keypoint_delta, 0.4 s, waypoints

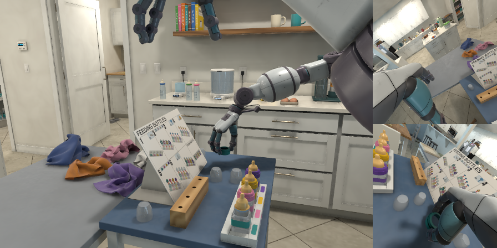R 164 437 1226, 1 100 3, -89 2 -46, 47, tips 22 23 153, 30 90 154, 6 90 154. L -13 -33 602, 0 100 0, 96 0 -29, 119, tips 22 14 152, 30 -130 154, 6 -130 154. Base. Camera 535, 0 25 97, 100 2 0

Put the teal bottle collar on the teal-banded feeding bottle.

R496461395472498517529500494t501517497i500489498m500494498 L500500500 B500500500
